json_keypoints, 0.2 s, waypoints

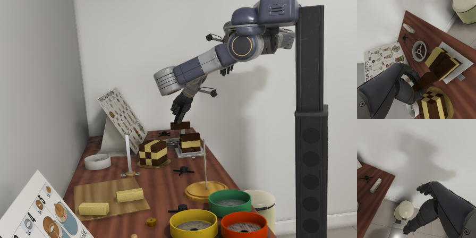R 319 -406 346, 12 5 -99, 29 -96 -2, 96, tips 15 -12 123, 21 106 124, 4 106 125, -13 107 122, -28 104 102. L 459 -90 160, 31 45 -83, -49 83 26, 24, tips 15 -27 124, 24 -67 125, 7 -67 125, -10 -41 60, -21 -40 54. Base. Camera -161 1474 515, 36 -91 -20, -93 -35 -7
{"right": {"points": [305.1, -412.1, 465.2, 302.4, -350.5, 347.0, 335.8, -461.5, 345.3], "thumb": [14.9, -12.1, 123.1], "index": [21.1, 105.6, 124.2], "middle": [3.9, 106.3, 125.3], "ring": [-12.6, 106.7, 121.6], "little": [-28.2, 104.4, 102.2]}, "left": {"points": [420.9, -144.9, 259.8, 447.6, -72.1, 165.5, 469.5, -108.9, 153.8], "thumb": [15.0, -27.3, 124.1], "index": [23.9, -66.9, 125.3], "middle": [6.5, -66.5, 125.1], "ring": [-9.9, -41.1, 60.3], "little": [-21.5, -40.4, 54.4]}, "base": [0.0, 0.0, 0.000]}

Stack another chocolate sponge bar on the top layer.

{"right": {"points": [305.0, -411.8, 465.0, 302.3, -350.2, 346.8, 335.9, -461.2, 345.1], "thumb": [14.9, -12.0, 123.1]}, "left": {"points": [419.7, -192.2, 246.9, 446.9, -124.6, 150.4, 462.8, -148.6, 142.7], "thumb": [15.7, -31.4, 122.7], "index": [23.4, -65.9, 124.9], "middle": [6.3, -64.5, 124.4], "ring": [-10.0, -41.3, 60.2], "little": [-21.1, -40.4, 54.3]}, "base": [-0.1, 0.1, 0.000]}
